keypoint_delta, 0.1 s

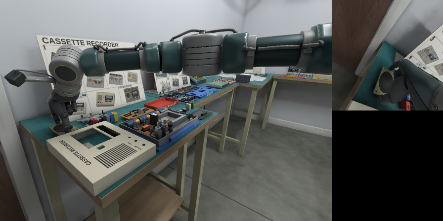R -318 229 459, 0 100 -1, -74 1 67, 54, tips 15 0 124, 15 94 125, 7 45 62, -10 43 56, -22 42 50. Base. Camera 253, 1 34 94, 100 -3 0

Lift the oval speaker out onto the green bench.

R500502500497499502504499496t500500500i500500500m500499501r500500500l500500500 B500500500
